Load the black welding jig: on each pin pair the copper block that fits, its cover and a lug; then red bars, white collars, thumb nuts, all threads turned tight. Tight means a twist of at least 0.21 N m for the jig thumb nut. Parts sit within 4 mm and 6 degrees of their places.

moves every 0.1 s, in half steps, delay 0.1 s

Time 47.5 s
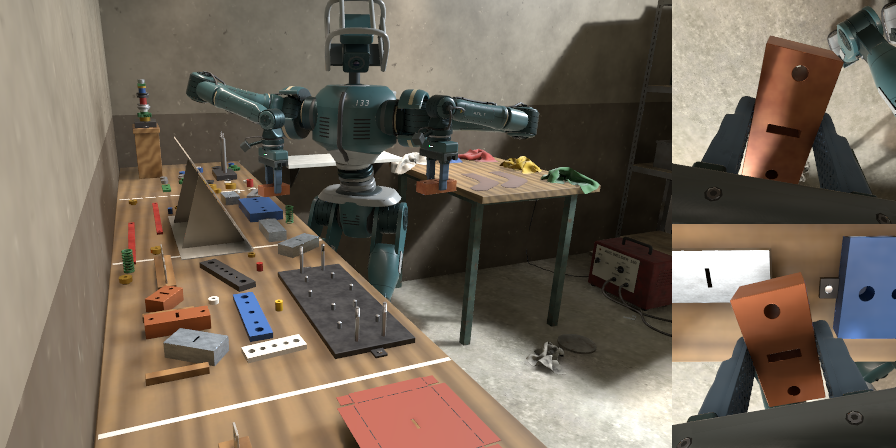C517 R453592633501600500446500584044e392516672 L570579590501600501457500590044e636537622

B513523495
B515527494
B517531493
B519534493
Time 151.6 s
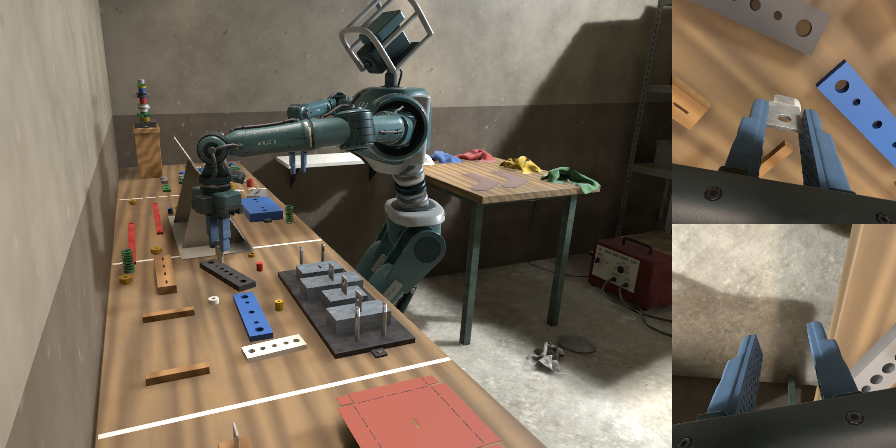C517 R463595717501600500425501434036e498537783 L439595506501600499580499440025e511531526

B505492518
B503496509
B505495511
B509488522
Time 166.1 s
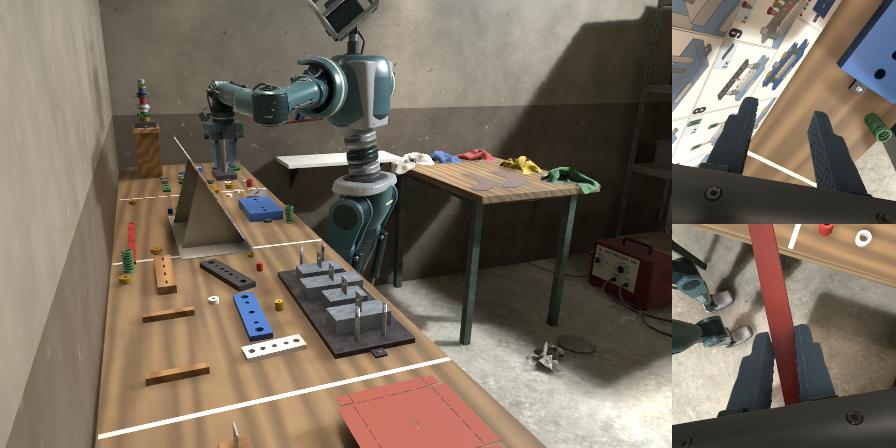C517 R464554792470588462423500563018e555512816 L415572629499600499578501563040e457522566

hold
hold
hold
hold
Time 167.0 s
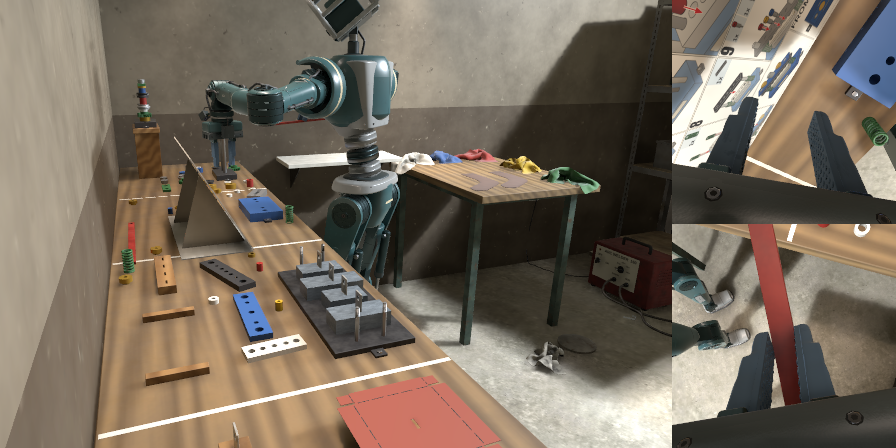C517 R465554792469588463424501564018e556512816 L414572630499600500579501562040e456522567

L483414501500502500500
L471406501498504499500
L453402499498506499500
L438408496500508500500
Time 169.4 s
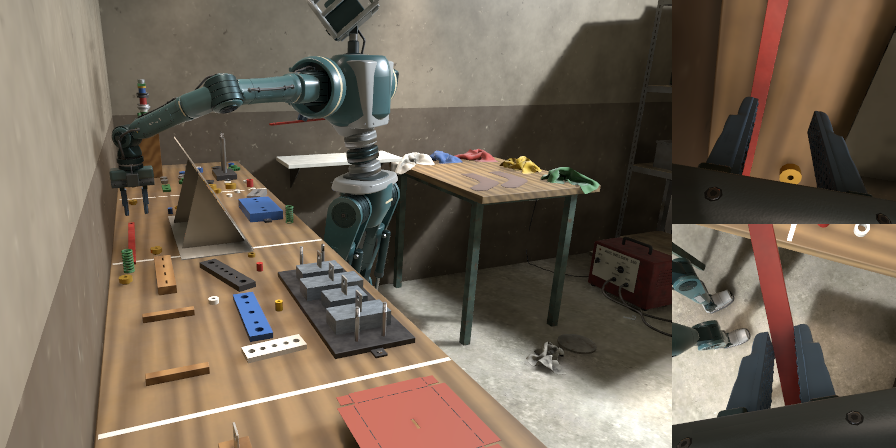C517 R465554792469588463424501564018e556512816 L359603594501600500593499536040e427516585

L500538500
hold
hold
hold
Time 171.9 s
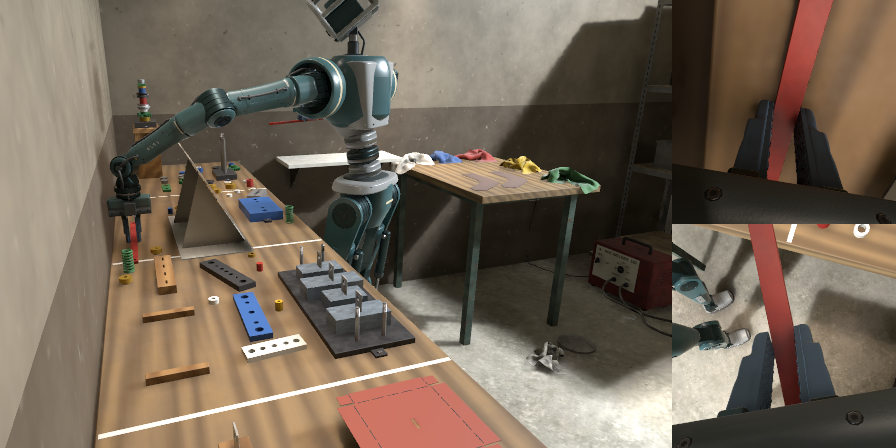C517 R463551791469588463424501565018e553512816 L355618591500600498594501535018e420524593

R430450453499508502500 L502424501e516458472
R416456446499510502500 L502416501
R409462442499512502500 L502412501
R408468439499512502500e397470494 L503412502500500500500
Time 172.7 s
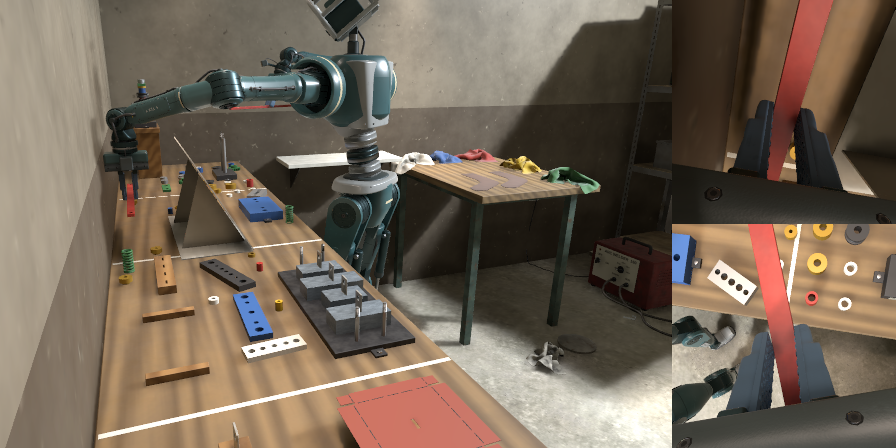C517 R432537770465588468434501575018e519502815 L356587592500600498593501535018e429513583

R408482439499512502500 L515412507
R407484438501512503500 L517412506
R407488438502512501500 L521414508
R407490441500512500500 L525416509500502500500
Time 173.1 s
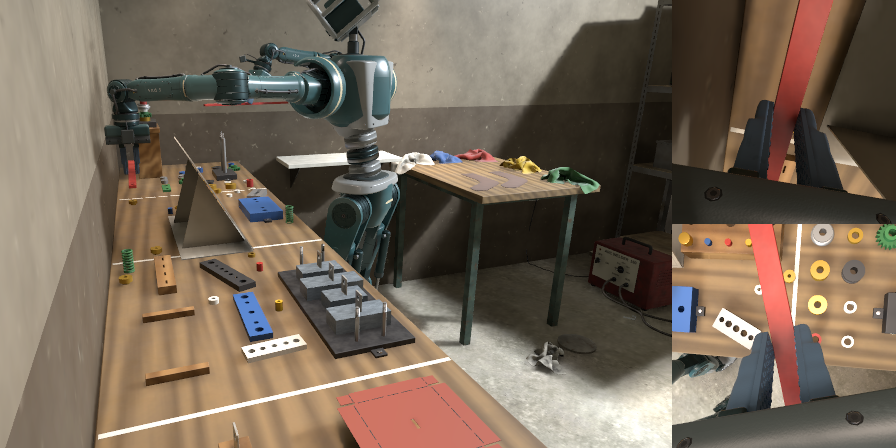C517 R410534756462588472442501581018e494497803 L360567594500600499593500536018e434511579

R407492441499512502500 L529418511
R407498441499512502500 L535420513
R407504441499512502500 L541426514500500500500
R412510444501512503500 L547438516
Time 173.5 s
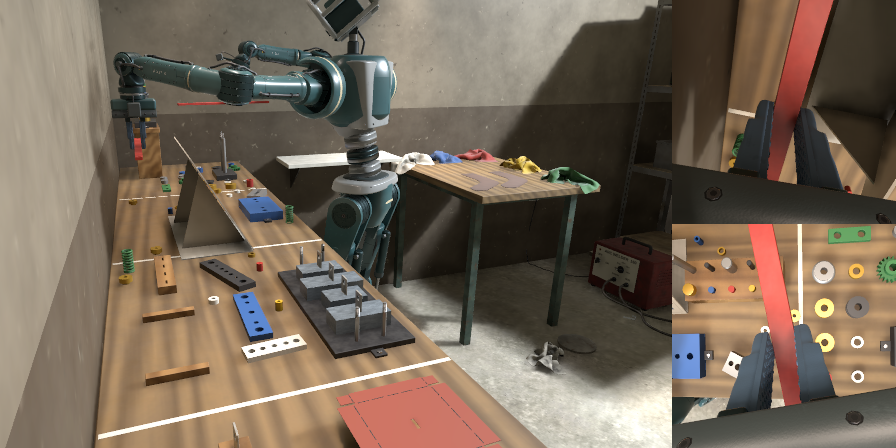C517 R393533744460588474448502585018e481495791 L365552596500600499594501535018e436511577

R421518449502510501500 L549452517
R439528461502508501500 L544476516500500500500
R458534476499506502500 L536496514
R479524492 L522502510
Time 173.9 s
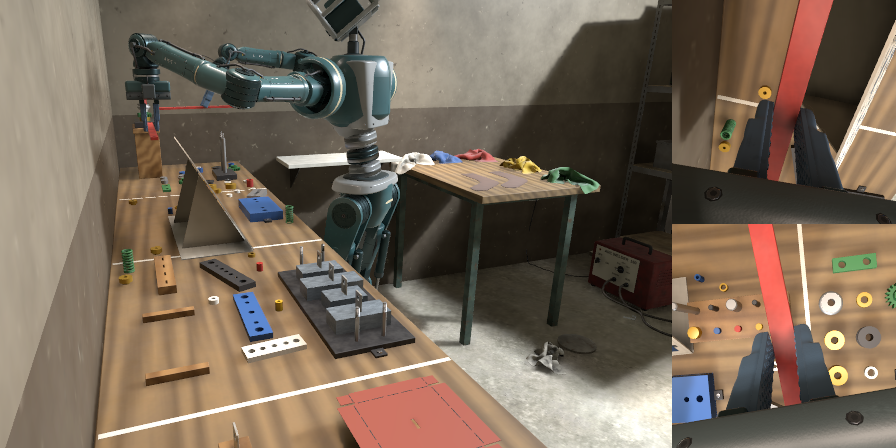C517 R376536733459588478454501589018e468498773 L374543599500600498594501535018e441512574

R494508501
hold
hold
B500500501
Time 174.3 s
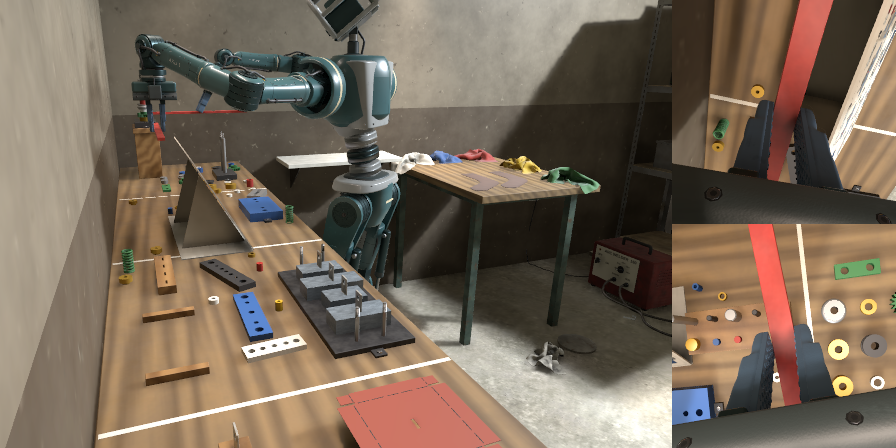C517 R373540732457588478456501590018e466500771 L377543600500600499594501535018e442514573

B498501508
B494504521
B490506537
B486509552
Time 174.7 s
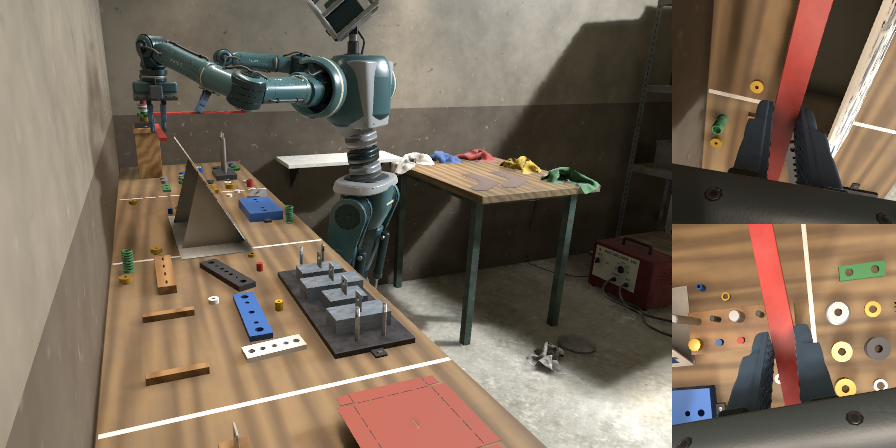C517 R372540725459588476452502588018e463500766 L380543594500600498592501539018e449513567

R503496495502500501500 B483510563
R503496499 B481511570
B480511574
B480512575
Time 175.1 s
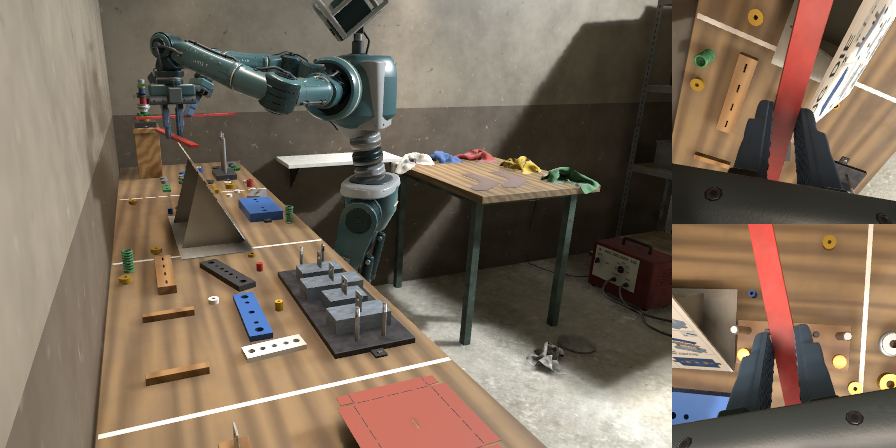C517 R372540695463588470439501579018e455500751 L400544566500600499585500553018e470514553

B481511572
B483510565
B485508555
B489507542
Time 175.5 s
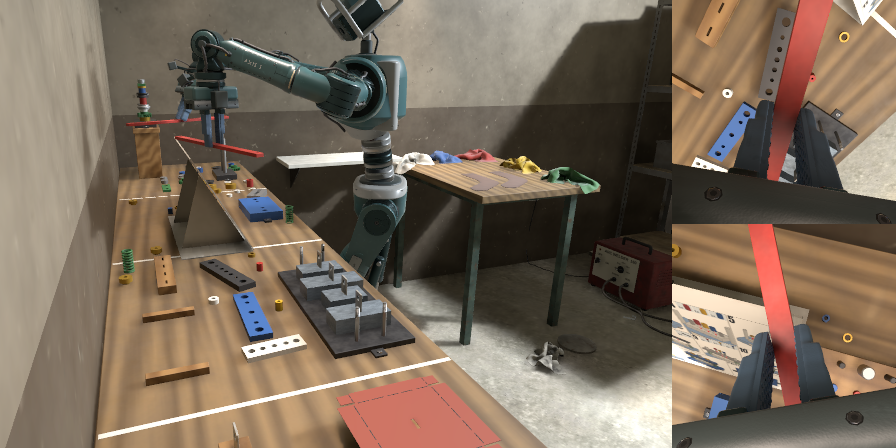C517 R378540656470588463424501565018e448500729 L433544536500600499572500569018e504514538

B493504527
B497502512
B499502510
B498506520
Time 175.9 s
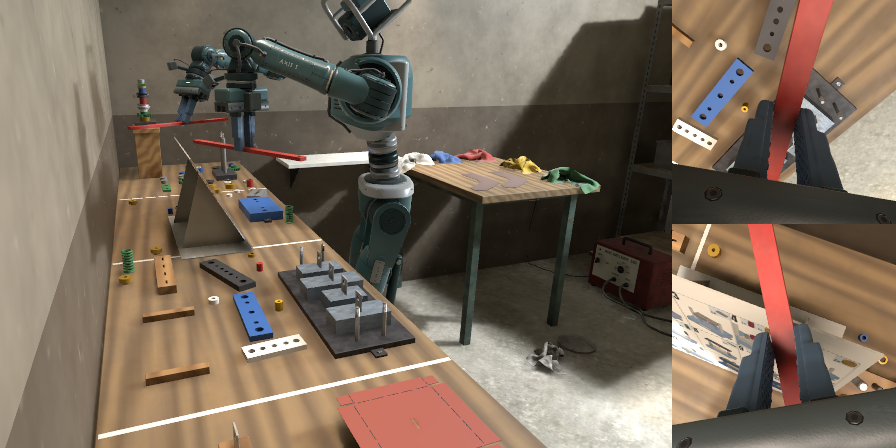C517 R383540640473588461418501558018e446500719 L449544526500600499566501575018e519514533

B494510536
B491514551
B490517563
B489519571
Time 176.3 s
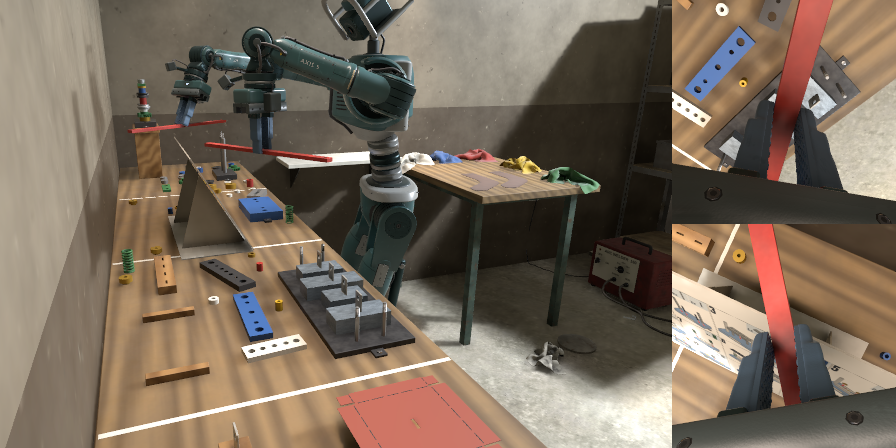C517 R390540619478588458412501548018e443500701 L468543512501600499557501582018e541514527

B488519575
B487519575
B488519572
B489518565
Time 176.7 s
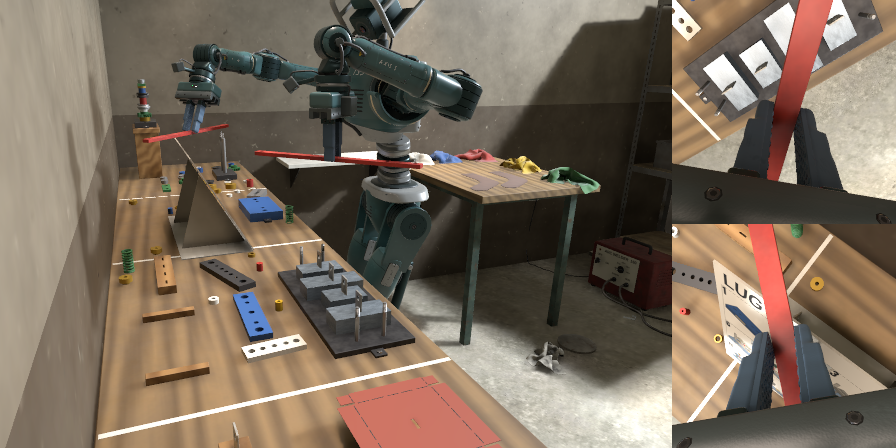C517 R406540585486588454405501531018e443500679 L503544496501600499540500592018e568514524

B491515556
B493511543
B496507529
B498503514
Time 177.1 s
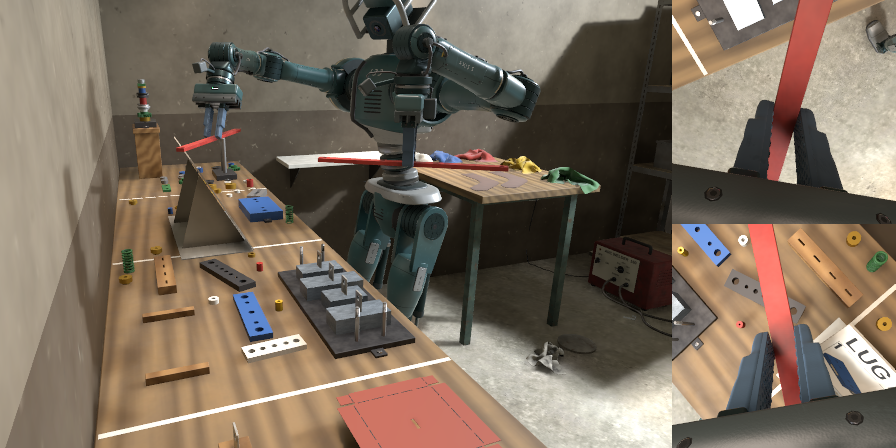C517 R428540557494588453401501514018e447500655 L538544486501600499523500597018e598514526

B500502509
B502505518
B504510535
B506514551
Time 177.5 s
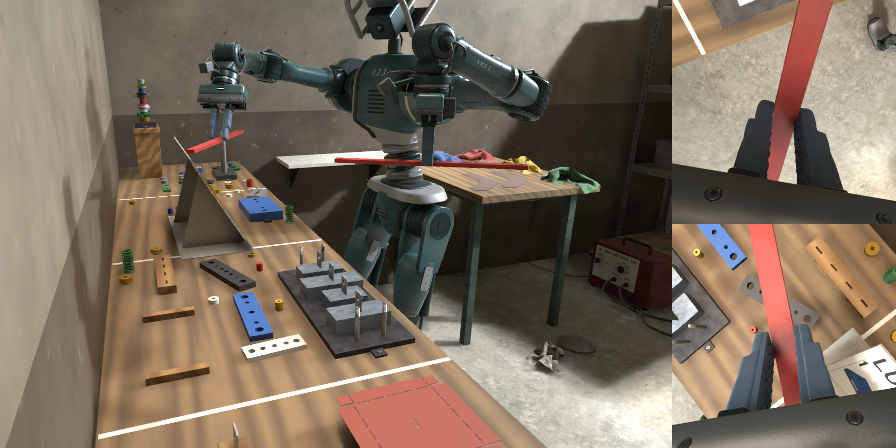C517 R432540551497588452400501509018e447500648 L546543485502600499519501598018e606513526

B507518562
B507520570
B507521574
B507521575
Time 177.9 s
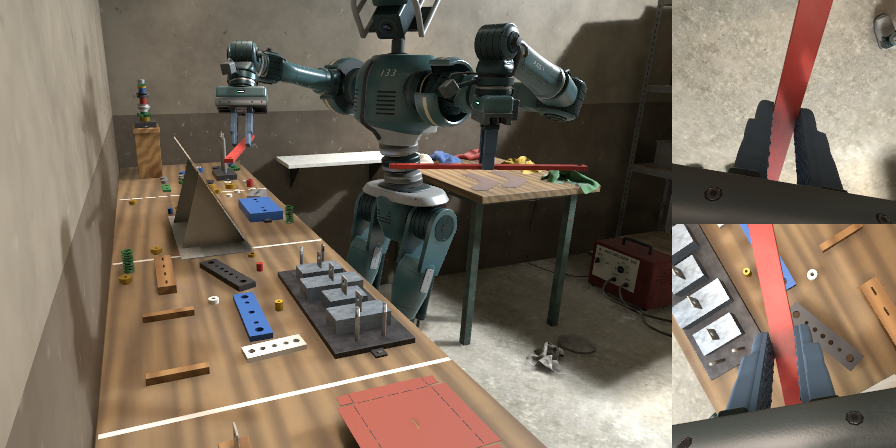C517 R454540523505588453400501491018e452500620 L578543479501600499500501600018e630514532

B507520572
B506518565
B505515555
B504511542
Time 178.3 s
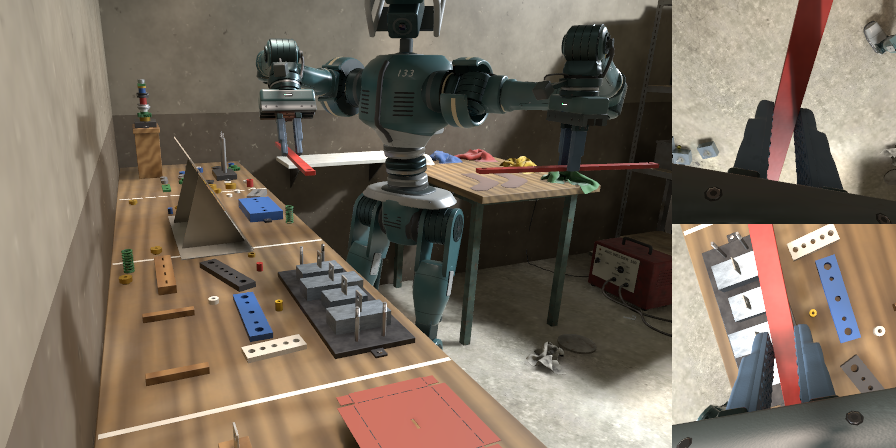C517 R484540498515588455404501471018e462500594 L614544480501600500480500598018e654514541

B503507527
B501503512
hold
hold
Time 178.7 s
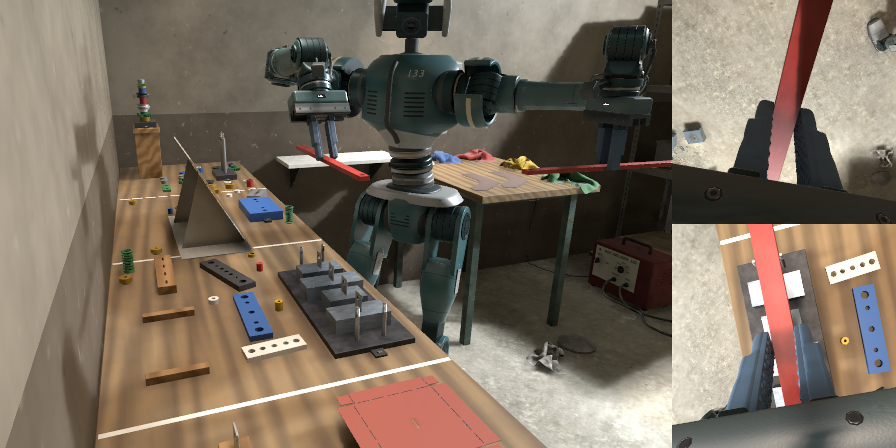C517 R495540491518588456407501464018e465500588 L627544482501600500474500596018e659514545

hold
hold
hold
hold
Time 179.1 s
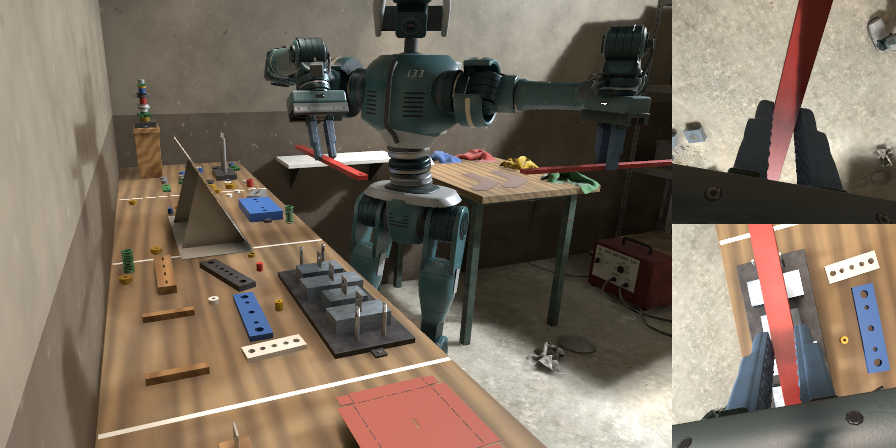C517 R495540491518588456407501465018e465500588 L626543482501600500474501597018e659514545

hold
R501522503
R501550506
R501580506
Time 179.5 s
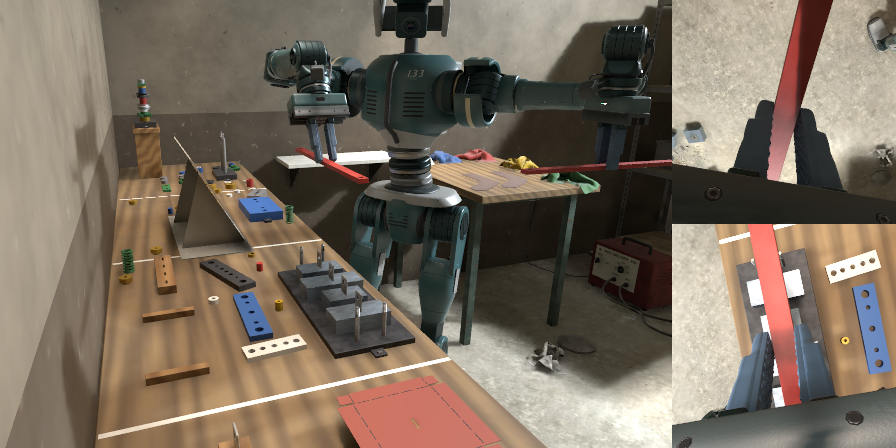C517 R495545492518588456407501465018e463502588 L626543482501600500474501597018e659514545

R500590504500500500500
R502600504
R502602504
R502604504
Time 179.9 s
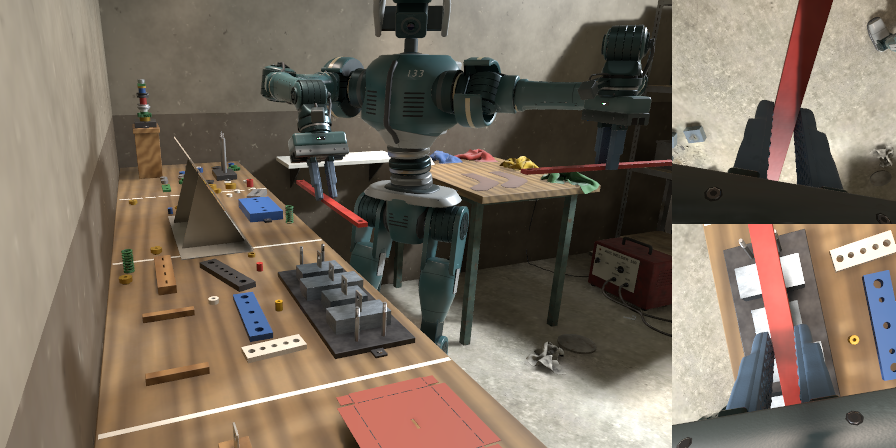C517 R495563492518588456406501465018e462509588 L626543482501600500474501597018e659514545

R501604503
R501598503
R502592504502498501500
R501578503
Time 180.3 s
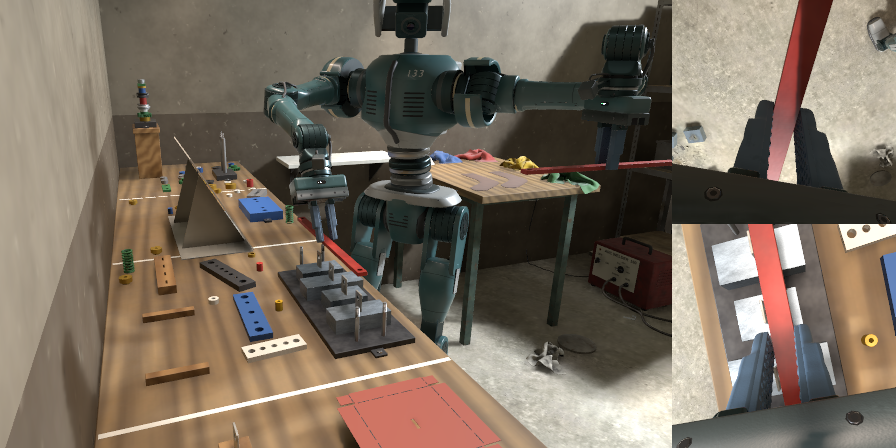C517 R495587492518588456407501464018e464524587 L626543482501600500474501597018e659514545

R501562503500500500500
R501534503
R499512502
hold
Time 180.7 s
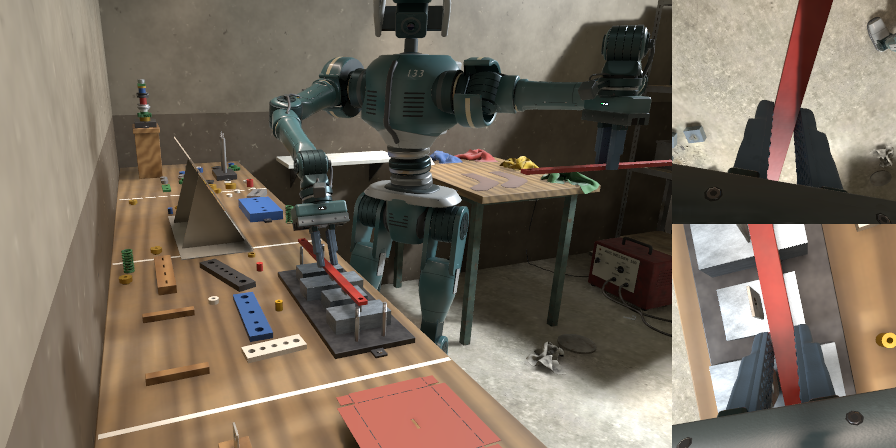C517 R495596493518588456407501464018e466529587 L626543482501600500474501597018e659514545

hold
hold
hold
L475490498500504500500
L447486494500508500500
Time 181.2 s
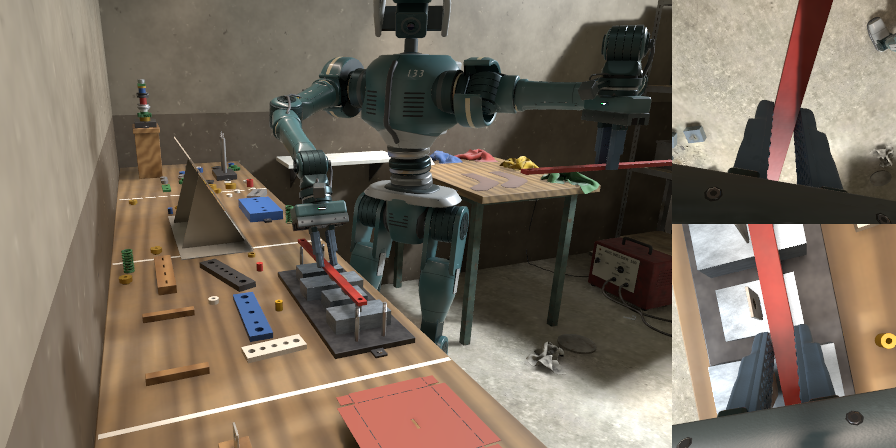C517 R495596492518588456407501464018e467529587 L626543482501600500474501597018e659514545

R499496502 L417488489500510500500
L402494490500512500500
L394498487500514500500
L392502488500516500500
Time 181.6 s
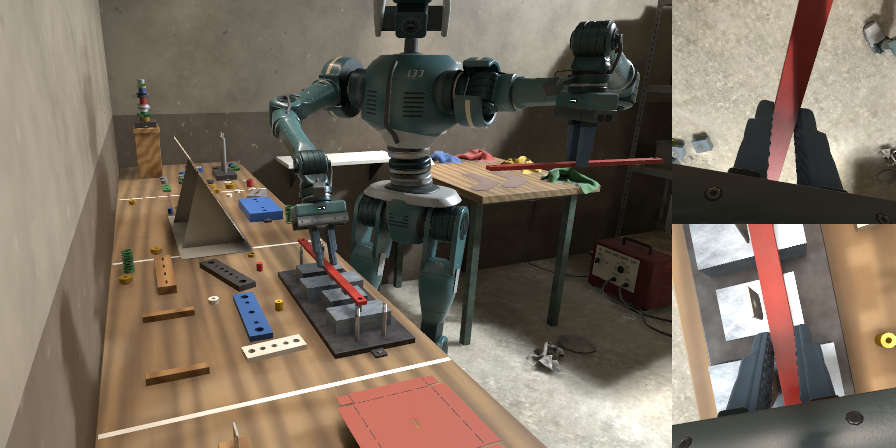C517 R495596493518588456407501464018e466529587 L608542480501600500482500598018e653509538

L390506487500516500500
L390508487500514500500e435470456
L390508487499514502500
L391510485499514502500
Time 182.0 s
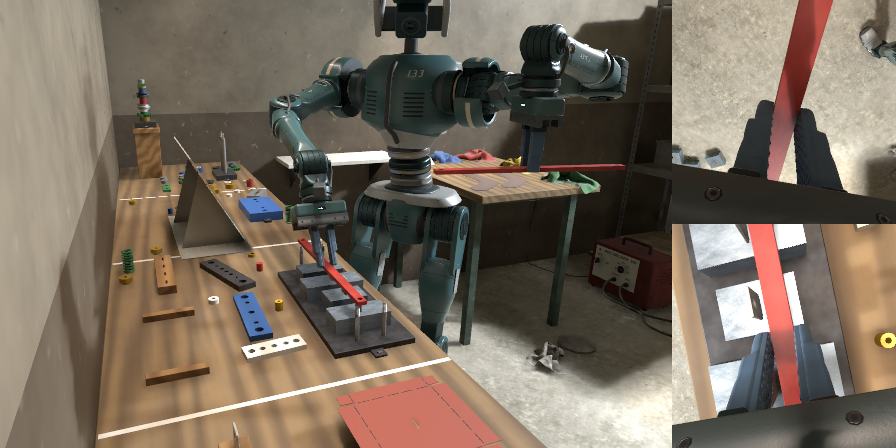C517 R495596493518588456407501464018e466529587 L582545476501600500494500600018e637502526

L393514486500516500500
L393516486500516500500
L392520488499514502500
L393522486499514502500e407494474
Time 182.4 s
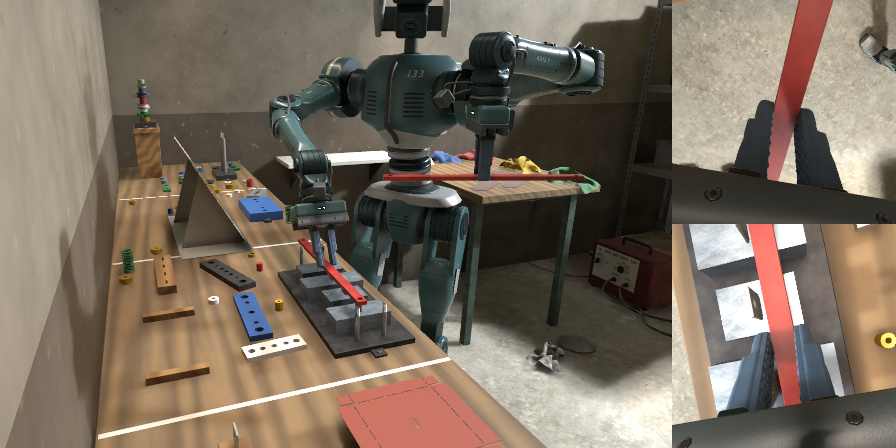C517 R495596493518588456407501464018e466529587 L562548473501600500503500600018e624500520

L394526487500514500500
L395530485500514500500
L397538487500514500500
L400542486499512502500
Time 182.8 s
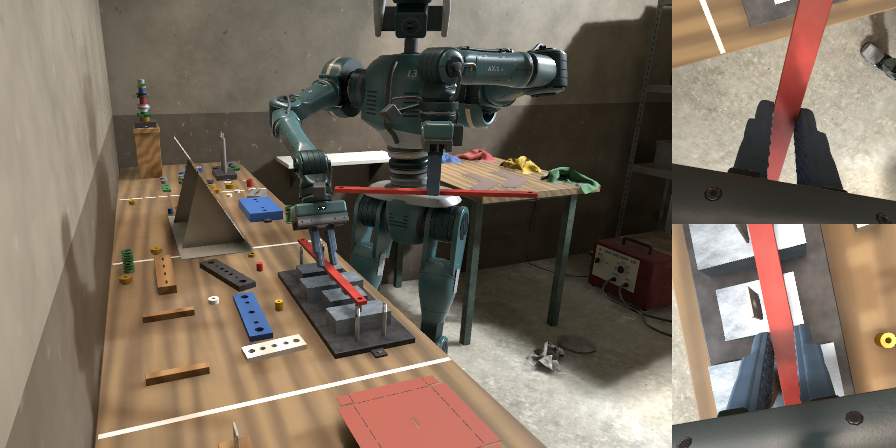C517 R495596493518588456407501464018e466529587 L540555470501600501513499599018e603500515

L404548486499512502500
L410556488499512502500
L424566489498510499500
L440574490498508499500
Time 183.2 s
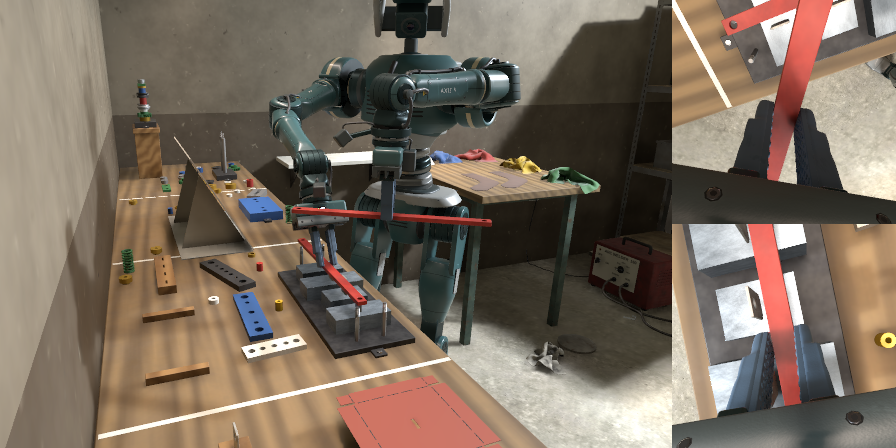C517 R495596493518588456407501464018e466529587 L520567468501600501522499597018e581507515

L463570491
L483558494499502502500
L496532495
hold
